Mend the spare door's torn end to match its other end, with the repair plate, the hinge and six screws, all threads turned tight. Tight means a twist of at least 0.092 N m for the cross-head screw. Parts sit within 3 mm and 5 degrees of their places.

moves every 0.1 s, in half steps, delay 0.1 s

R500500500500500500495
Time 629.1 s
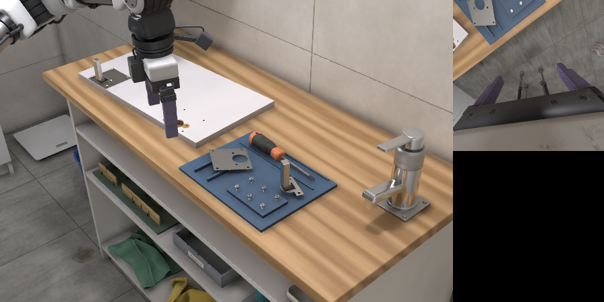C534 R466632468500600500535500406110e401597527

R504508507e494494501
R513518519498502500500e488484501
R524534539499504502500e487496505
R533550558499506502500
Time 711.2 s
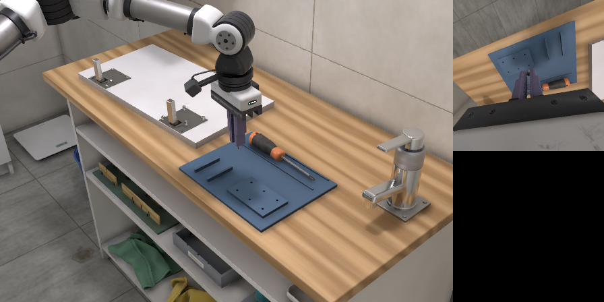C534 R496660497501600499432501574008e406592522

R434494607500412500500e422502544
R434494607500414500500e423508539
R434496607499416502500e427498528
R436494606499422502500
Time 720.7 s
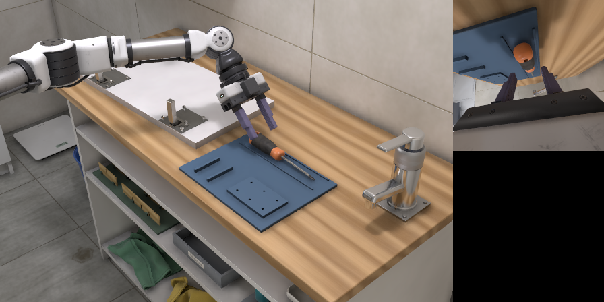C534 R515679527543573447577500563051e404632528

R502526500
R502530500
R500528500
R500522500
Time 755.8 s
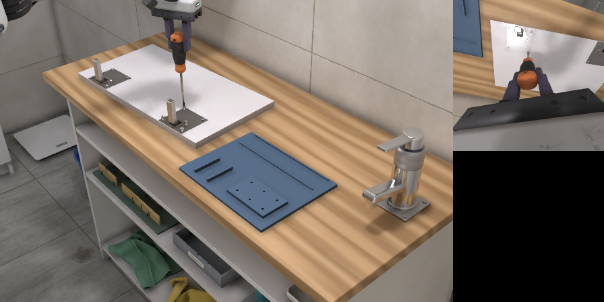C534 R466646571500600500420500560031e385595532

R501502496498618499500
R501502496498620500500
R501502494500620500500
R501502494500620500500
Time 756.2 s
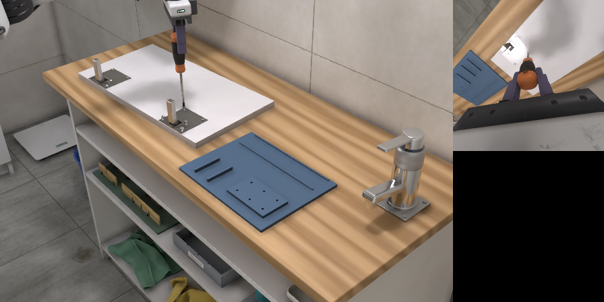C534 R466646570500600500497500600031e384598533

R499502496498620500500
R497502497498620500500
R497502497500620500500
R495502497500620500500
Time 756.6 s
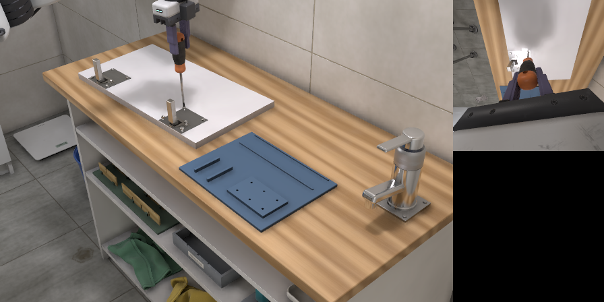C534 R466646570500600500576500565031e383600534

R496502499500618500500
R496502499500618500500
R496502501500620500500
R496502501500620500500
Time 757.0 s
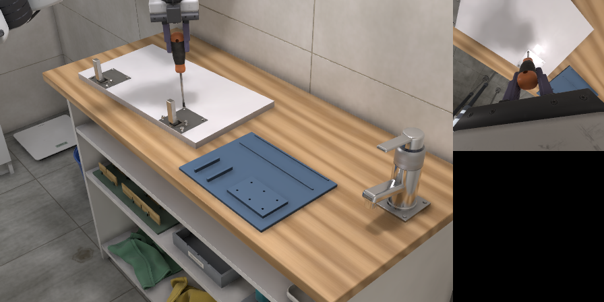C534 R465646569500600500600500493031e382601534

R497502503500620500500
R497502503500612500500
R499502502500570500500
hold
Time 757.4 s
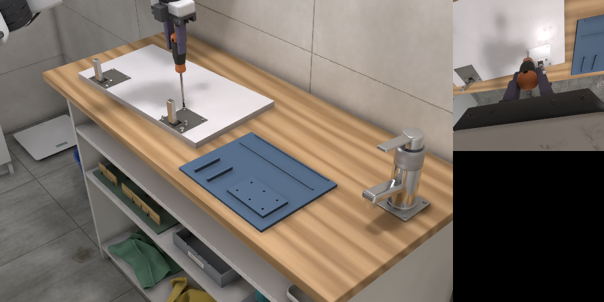C534 R464646570501600500560500420031e381603535

R502502500500504500500
hold
hold
R500498500500494500500
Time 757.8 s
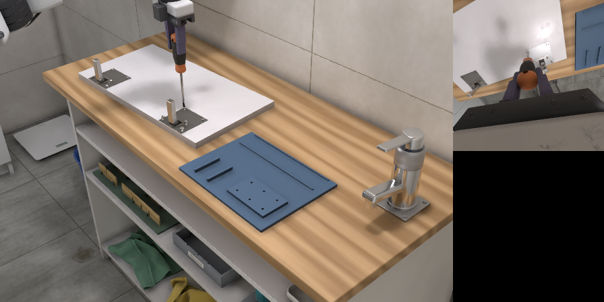C534 R464646570500600500558500419031e382603535

R500492500500480500500
R502492500500442500500
R503496497500406500500
R503498497500388500500
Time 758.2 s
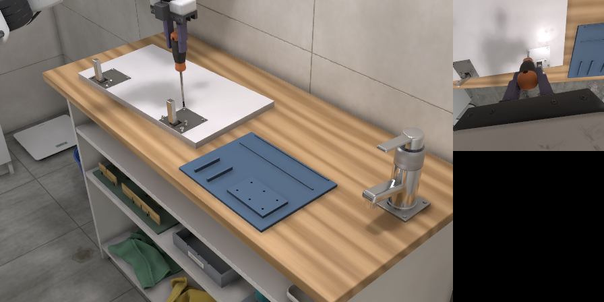C534 R464645570500600500586500448031e382602534

R504500499500384498500
R504500499500384498500
R504500499498384500500
R504498501498384500500
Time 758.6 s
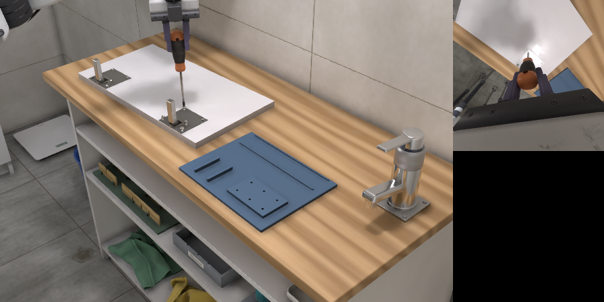C534 R465645569500600499595500532031e383600534

R505498503500384500500
R505498503502384500500
R503500503500384500500
R501500504500384500500
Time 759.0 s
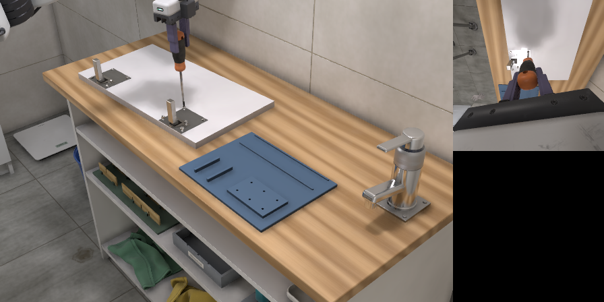C534 R466645570500600500537500593031e384598533

R501500504500384500500
R501498504500384500500
R499500504500384500500
R497500505500384500500
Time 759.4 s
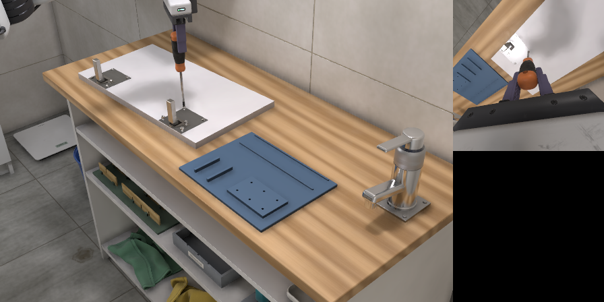C534 R466645571500600499453501588031e385597532

R497500505500384500500
R497498503500384500500
R496498501500384500500
R494500501500382500500
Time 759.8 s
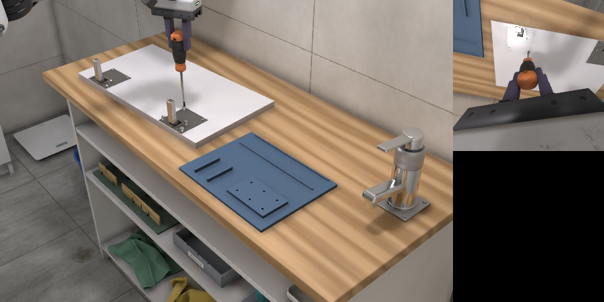C534 R465645572500600500405501532031e385595532

R494500501500382500500
R496500501500384500500
R498498499500392500500
R498504499500432500500
